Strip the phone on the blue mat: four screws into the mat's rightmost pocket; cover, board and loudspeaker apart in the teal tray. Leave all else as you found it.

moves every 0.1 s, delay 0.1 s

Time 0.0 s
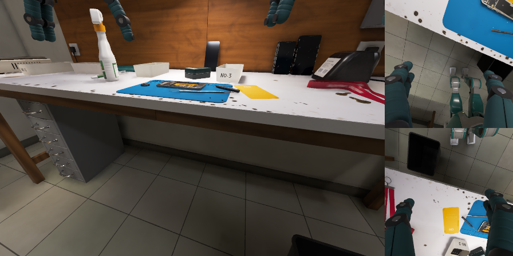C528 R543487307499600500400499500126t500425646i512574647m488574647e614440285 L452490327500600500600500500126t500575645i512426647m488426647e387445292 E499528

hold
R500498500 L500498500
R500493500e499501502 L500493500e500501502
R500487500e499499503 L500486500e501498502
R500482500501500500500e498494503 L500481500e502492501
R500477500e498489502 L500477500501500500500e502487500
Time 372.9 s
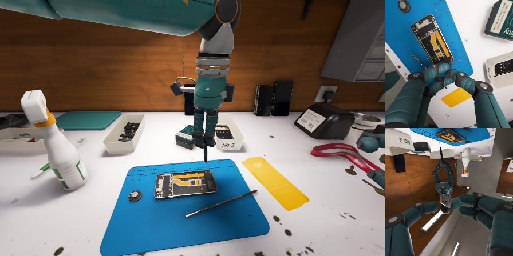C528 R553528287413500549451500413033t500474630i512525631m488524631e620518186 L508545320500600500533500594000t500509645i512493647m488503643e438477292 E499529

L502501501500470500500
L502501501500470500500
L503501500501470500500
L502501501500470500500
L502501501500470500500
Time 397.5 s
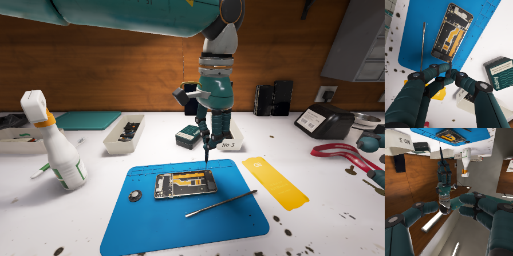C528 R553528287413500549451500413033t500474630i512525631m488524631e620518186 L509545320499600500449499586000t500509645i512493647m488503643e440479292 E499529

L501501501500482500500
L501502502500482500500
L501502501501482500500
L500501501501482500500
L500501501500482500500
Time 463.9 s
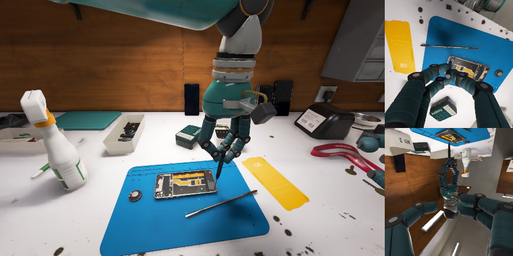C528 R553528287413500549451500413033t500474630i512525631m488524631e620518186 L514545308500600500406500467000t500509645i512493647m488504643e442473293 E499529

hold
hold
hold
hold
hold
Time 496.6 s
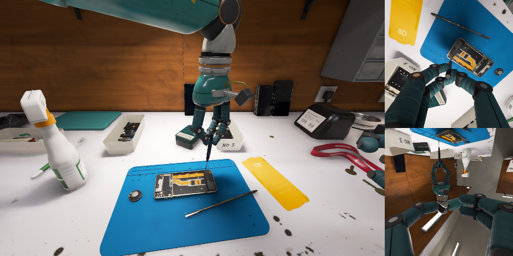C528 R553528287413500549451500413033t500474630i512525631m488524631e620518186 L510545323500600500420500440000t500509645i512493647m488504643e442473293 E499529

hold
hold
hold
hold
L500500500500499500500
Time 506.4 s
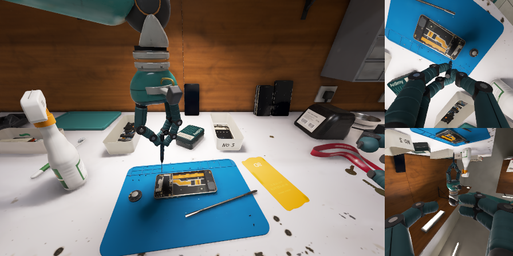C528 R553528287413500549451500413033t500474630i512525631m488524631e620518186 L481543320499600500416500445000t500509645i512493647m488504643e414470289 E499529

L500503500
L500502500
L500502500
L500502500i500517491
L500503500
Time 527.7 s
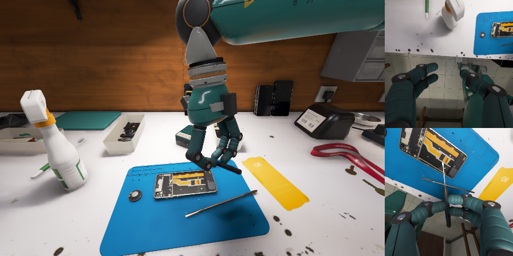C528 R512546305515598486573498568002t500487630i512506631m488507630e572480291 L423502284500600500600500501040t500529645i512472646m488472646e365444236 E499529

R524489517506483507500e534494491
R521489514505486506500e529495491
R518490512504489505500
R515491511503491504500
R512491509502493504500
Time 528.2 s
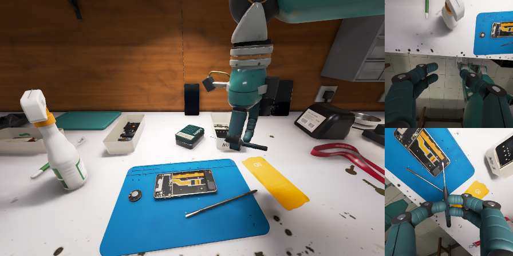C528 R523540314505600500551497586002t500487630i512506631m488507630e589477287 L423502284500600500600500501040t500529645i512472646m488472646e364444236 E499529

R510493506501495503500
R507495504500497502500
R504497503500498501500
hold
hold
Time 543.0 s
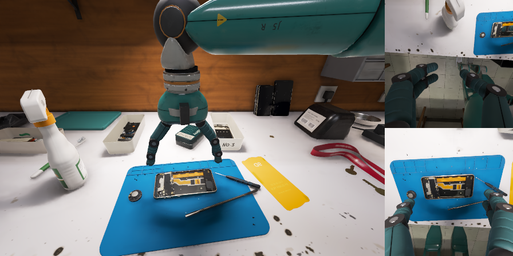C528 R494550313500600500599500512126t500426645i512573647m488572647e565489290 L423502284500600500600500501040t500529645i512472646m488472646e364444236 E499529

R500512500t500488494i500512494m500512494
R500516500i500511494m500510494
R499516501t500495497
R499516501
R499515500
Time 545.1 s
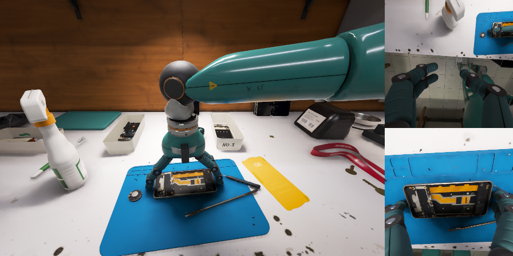C528 R493570313501600500599499512126t500414639i512585640m488585640e562498287 L423502284500600500600500501040t500529645i512472646m488472646e364444236 E499529

R500502500
R500503500
R500503500
R500500500i500499500
hold
hold
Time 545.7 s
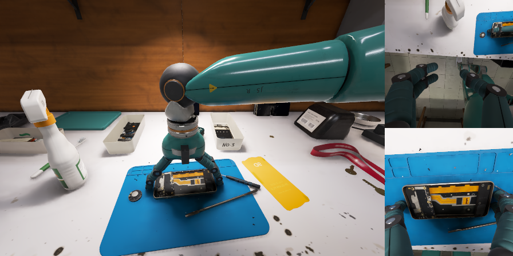C528 R493570313500600500599500512126t500414639i512585640m488585640e562499287 L423502284500600500600500501040t500529645i512472646m488472646e364444236 E499529

R500500500
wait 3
Rt500504503i500497502m500496503
R500500500t500512507i500490507m500488507
Ri500490507
Rt500506503i500495503m500494503
R501502500t500502501i500497501m500498501
Rt500505502i500495502m500495502
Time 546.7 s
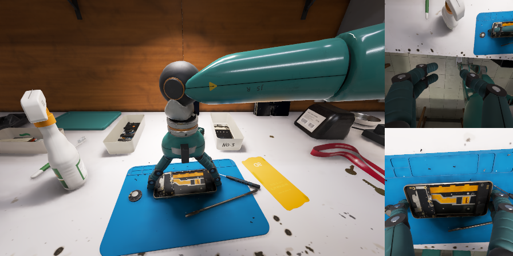C528 R493570314500600500599500512126t500418642i512581643m488581643e562498287 L423502284500600500600500501040t500529645i512472646m488472646e364444236 E499529

Rt500509504i500492503m500493503
Ri500493503
Rt500510504i500492503m500492503
hold
hold
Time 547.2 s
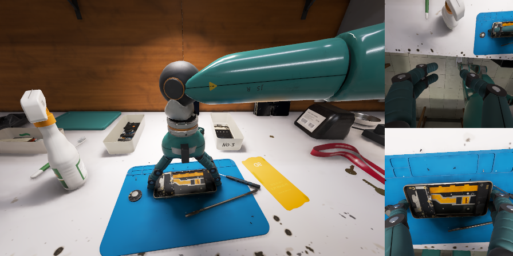C528 R493570314501600500599499512126t500418642i512580643m488580643e562498287 L423502284500600500600500501040t500529645i512472646m488472646e364444236 E499529

hold
R500500500t500513506i500490504m500490504
R500498500t500514506m500489504
R500497500i500489504
R500496500t500514505
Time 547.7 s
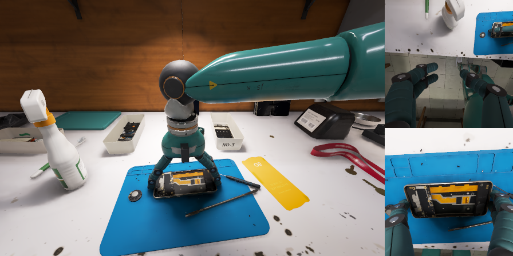C528 R493569313501600500599499512126t500419642i512580643m488580643e562498287 L423502284500600500600500501040t500529645i512472646m488472646e364444236 E499529

hold
hold
hold
hold
R500497500
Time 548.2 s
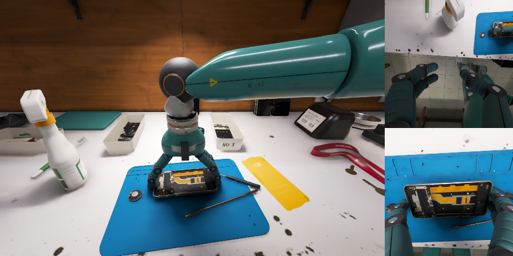C528 R493568313501600500599499512126t500419642i512580643m488580643e562497287 L423502284500600500600500501040t500529645i512472646m488472646e364444236 E499529

R500494500
R500493500
R500494500
R500496500
hold
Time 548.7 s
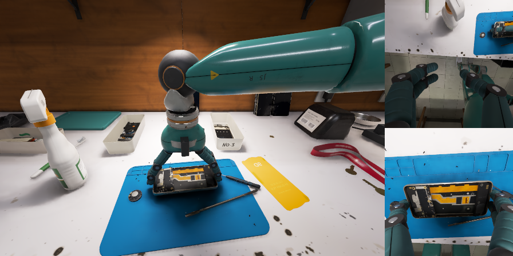C528 R493566314501600500599499512126t500419642i512580643m488580643e563496288 L423502284500600500600500501040t500529645i512472646m488472646e364444236 E499529

hold
R500492500
R500484500
R500478500
R500477500
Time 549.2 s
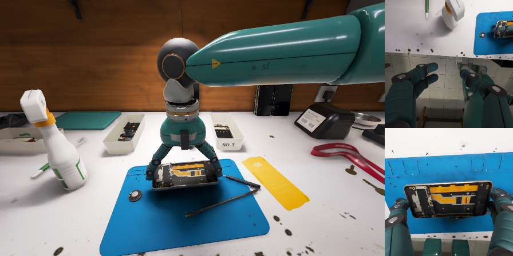C528 R493561313501600500599499512126t500419642i512580643m488580643e563494289 L423502284500600500600500501040t500529645i512472646m488472646e364444236 E499529

R500477500
R500477500
R500476500
R500476500
R500476500
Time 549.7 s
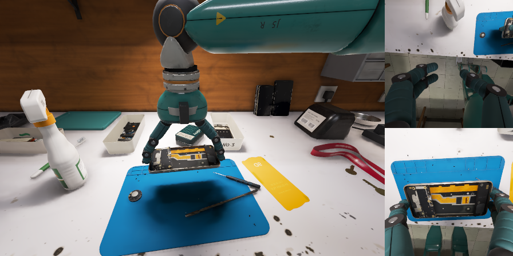C528 R493548314500600500599500512126t500419642i512580643m488580643e565488291 L423502284500600500600500501040t500529645i512472646m488472646e364444236 E499529

R500478500
R500486500t500514506i500490504
hold
hold
hold
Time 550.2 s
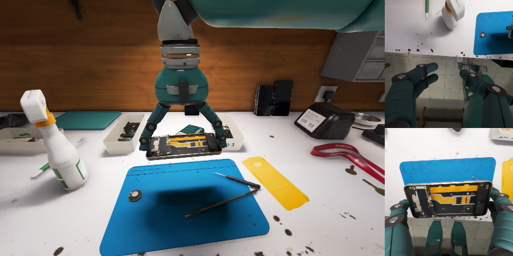C528 R493541313501600500599499512126t500419642i512580643m488579643e565483292 L423502284500600500600500501040t500529645i512472646m488472646e364444236 E499529

B502495500
B505487500
B508479500
B509474500
B509475500
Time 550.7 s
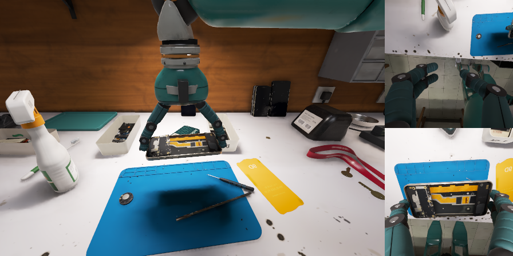C528 R492543314501600500599499512126t500419642i512580643m488580643e562486293 L422504284501600500600499502040t500529645i512472646m488472646e362446236 E499529

B507480501
B504489501
hold
hold
B501500500
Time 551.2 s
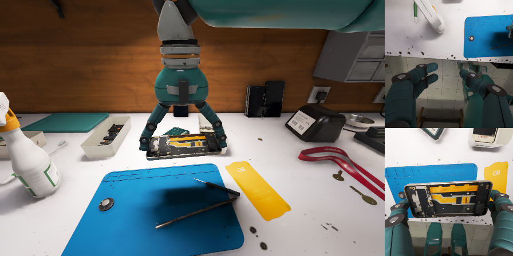C528 R493543312500600500599500512126t500419642i512580643m488580643e565485290 L422504282500600500600500501040t500529645i512472646m488472646e364446234 E499529

B501497500
B502495500
B502495500
B502494500
B502493500
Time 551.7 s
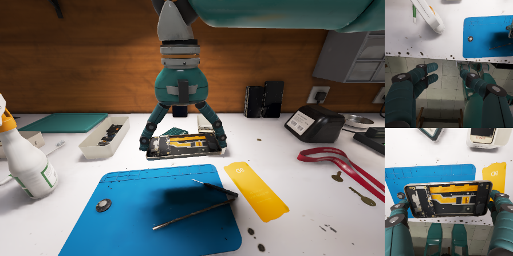C529 R494543311501600500599499513126t500419642i512580643m488580643e566486290 L424504281500600500600500502040t500529645i512472646m488472646e366446232 E499529

B503493500
B503492500
B503492500
B503491500
B503491500
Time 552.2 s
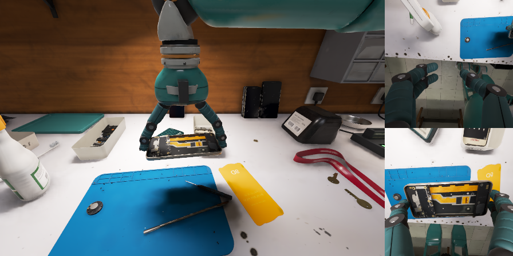C529 R495539307501600500599499511126t500419642i512580643m488580643e566482285 L424500278500600500600500500040t500529645i512472646m488472646e365442231 E499529

B504490500
B504490500
B504490500
B504490500
B504490500
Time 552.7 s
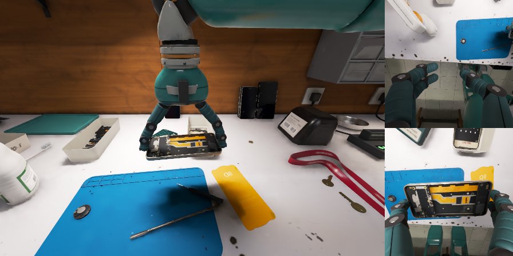C528 R497542312501600500599499511126t500419642i512580643m488580643e568484289 L426503283500600500600500501040t500529645i512472646m488472646e367445235 E499529

B503490500
B503491500
B503491500
B503491500
B503492500
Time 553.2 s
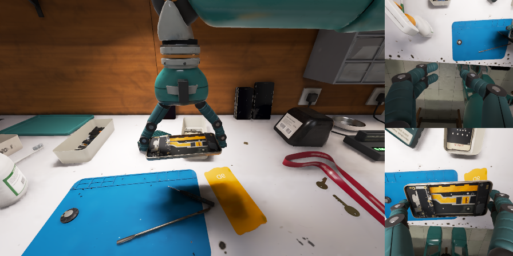C528 R496543312501600500599499512126t500419642i512580643m488580643e567485290 L425504282500600500600500501040t500529645i512472646m488472646e366446234 E499529

B503492500
B503493500
B503494500
B502495500
B502495500
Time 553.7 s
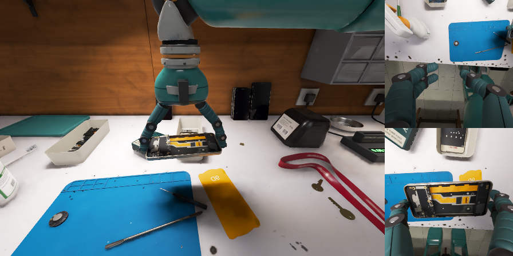C529 R500543314501600500599499512126t500419642i512580643m488580643e571486292 L429504284500600500600500501040t500529645i512472646m488472646e371447236 E499529

B501496500
B501497500
hold
B500499500
hold
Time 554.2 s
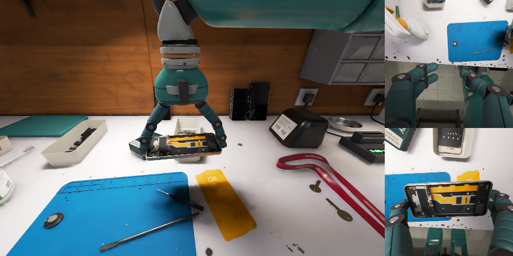C529 R494540311500600500599499513126t500419642i512580643m488580643e565483290 L423502281500600500600500502040t500529645i512472646m488472646e365444233 E499529

hold
B501499500
hold
B501498500
B501497500
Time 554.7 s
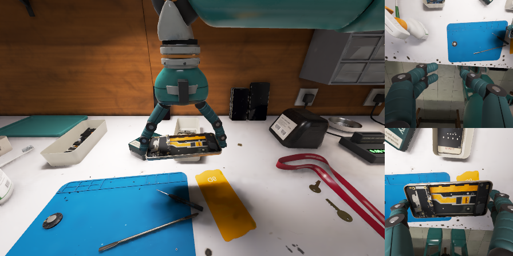C529 R494540311501600500599499513126t500419642i512580643m488580643e566483290 L424502281500600500600500502040t500529645i512472646m488472646e365444233 E499529

B501497501
B501497501
B501497500
B501496499
B502496500
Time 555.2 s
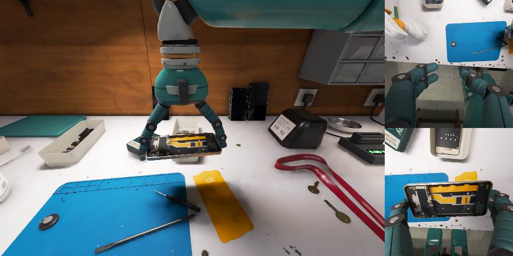C529 R500541312501600500599499512126t500419642i512580643m488580643e572484290 L429503282500600500600500501040t500529645i512472646m488472646e371445234 E499529

B502496500
B502496500
B501495500
B501495500
B502495500
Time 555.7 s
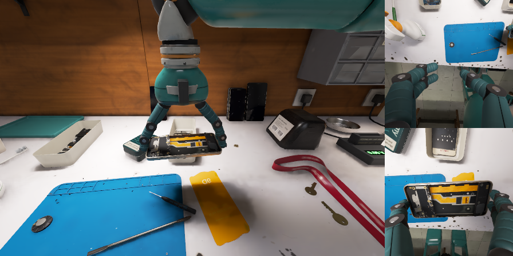C529 R495538311501600500599499512126t500419642i512580643m488580643e567480289 L425499282500600500600500501040t500529645i512472646m488472646e366441233 E499529

B502495500
B500500500
hold
hold
hold
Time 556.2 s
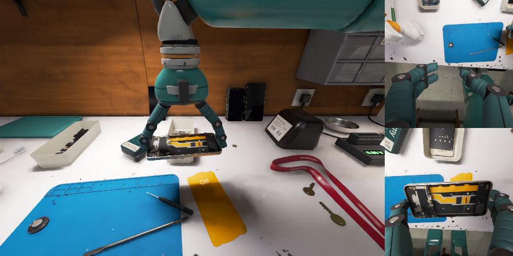C529 R492541309501600500599499512126t500419642i512580643m488580643e564484287 L421503279500600500600500501040t500529645i512472646m488472646e363445232 E499529

hold
hold
hold
hold
hold
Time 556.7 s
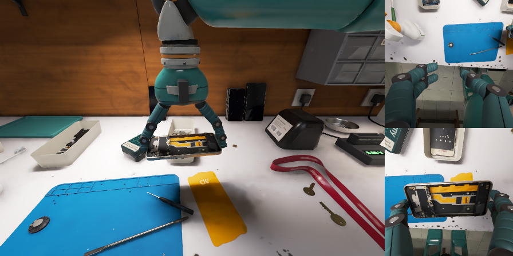C529 R492541309501600500599499512126t500419642i512580643m488580643e564484287 L422503280500600500600500501040t500529645i512472646m488472646e363445232 E499529

hold
hold
hold
hold
hold
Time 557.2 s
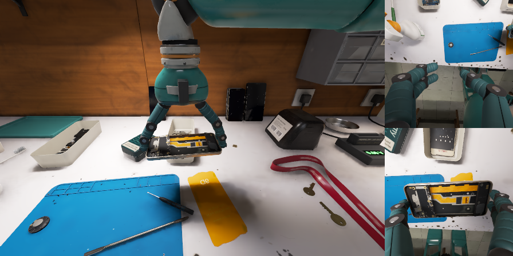C529 R495538311501600500599499512126t500419642i512580643m488580643e567480290 L424499281500600500600500501040t500529645i512472646m488472646e366441234 E499529

hold
hold
B500501500
B499503500
B498505500
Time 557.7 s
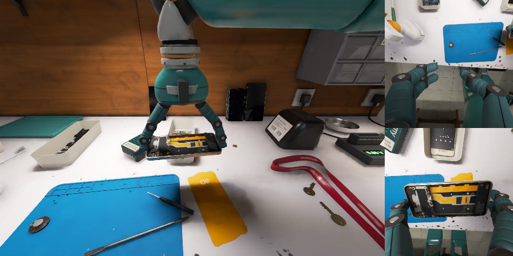C529 R495538311500600500599500512126t500419642i512580643m488580643e567480290 L424499281500600500600500501040t500529645i512472646m488472646e366441234 E499529

B498505500
Ri500491504m500489505 B500500500
Lt500503501i500497501m500497501
Lt500515504i500485504m500485504
Lt500530504i500471504m500471504
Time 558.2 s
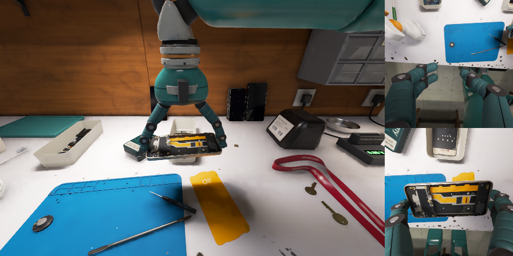C529 R495538311500600500599500512126t500419642i512580643m488580643e567480290 L425499282500600500600500501043t500531646i512471647m488471647e366441234 E499529

Lt500537500i500461499m500461499
Lt500531497i500471497m500471497
Li500480496m500480496
Lt500510497
hold
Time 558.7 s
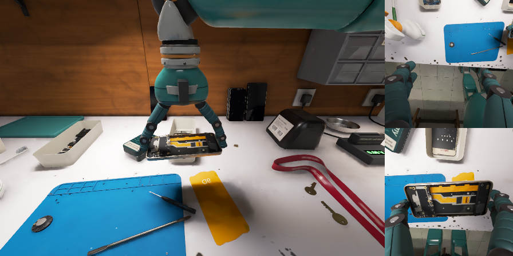C529 R495538311501600500599499512126t500419642i512580643m488580644e567480290 L424499282500600500600500501126t500572647i512429647m488429647e366441234 E499529

Lt500501499i500500499m500500499
R502500499500504500500 L507503502500500495500t500491500i500509500m500509500
R507500498500510500500 L519507505501500487500t500488500i500512500m500512500
R510500497500513500500 L526510507501500483500t500489500i500511500m500512500
R510500497500514500500 L528510508501499481500t500492499i500510499m500511499
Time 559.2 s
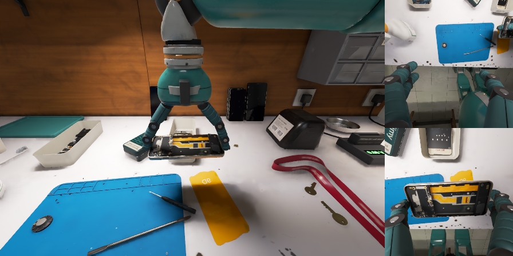C529 R497538311501600500600499502126t500419642i512580643m488580644e568481289 L430501283513599500599487501112t500565646i512436647m488437647e366442233 E499529

R509500497500514500500 L528511509501499481500t500493500i500511500m500511500
R510499497500515500500 L527511508501499481500t500494500i500511500m500511500
R510499497500515500500 L527511507501500481500t500494500i500512500m500512500
R510500497500514500500 L528511508501500481500t500493500i500511500m500512500
R510500497500514500500 L528511508501500481500t500492500i500511500m500512500
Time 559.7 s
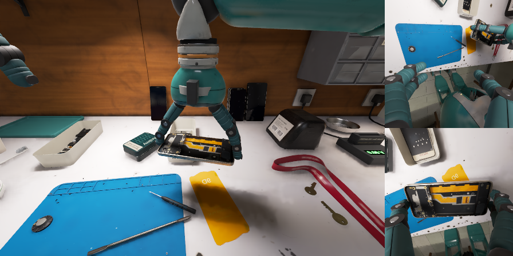C529 R502537309500600500597500475126t500419642i512580643m488580644e573482288 L446507287546589501589454502085t500555646i512453647m488453647e365446234 E499529

R510500497499514500500 L527512508501499481500t500492500i500512500m500512500
R509500497499514500500 L527512507501499481500t500491500i500512500m500512500
R509500497500515500500 L528512507501499481500t500491500i500512500m500510500
R510500496500514500500 L528512508501500481500t500491500i500505500m500505500
R510500497500514500500 L528513508501500481500t500489500i500505500m500503500
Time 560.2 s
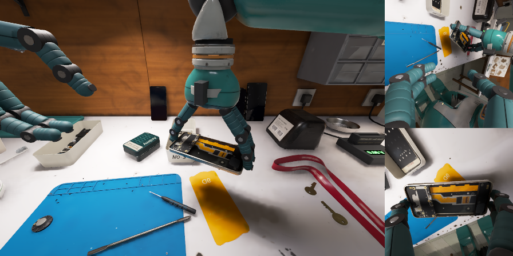C529 R507538307500600500587500450126t500419642i512580643m488580644e579483287 L462512291574567503567426502056t500542646i512469647m488470647e365455239 E499529

R510500497500514500500 L529513508501499481500t500488500m500502500e504532512
R509499497500514500500 L529513507501499481500t500498499i500504499m500503499e506537511
R510499497500515500500 L529512507501500482500t500494498i500507498m500507498e508546509
R510500497500515500500 L529512507501500482500t500497499i500502499m500502499e512553506
R510501496500514500500 L529513507501499481500t500491499i500504500m500504500e516557503
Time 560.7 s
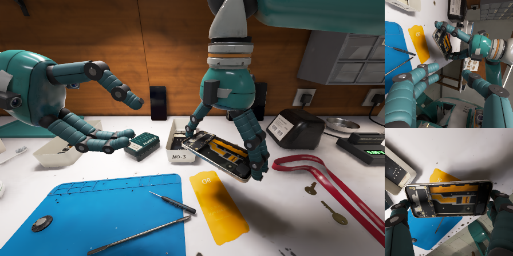C529 R513537306500600500570500428126t500419642i512580643m488580644e584484285 L478518295593537503537407501039t500532645i512475646m488475646e368475245 E499529

R509499497500514500500 L529513507501499481500t500498501i500496501m500497501
R509500497499514500500 L530514506501499481500t500500501
R510499497500514500500 L530513507501499481500
R510500497500514500500 L527519505500500486500
R510500497500514500500 L522527503500500494500
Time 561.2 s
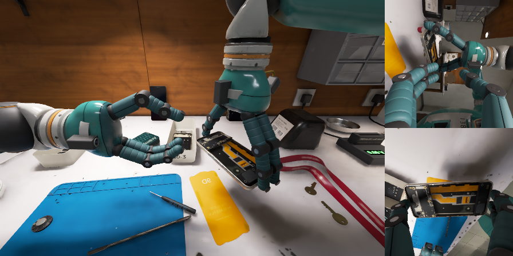C529 R518537304500600500548500412126t500419643i512580643m488580644e589485283 L494524299600503505503400500038t500528646i512473646m488473646e381507245 E499529

R510500497500514500500 L518533501
R510500497500515500500 L516535500
R509500496500515500500 L512526500
R510499497500514500500 L506511500
R510499497500514500500
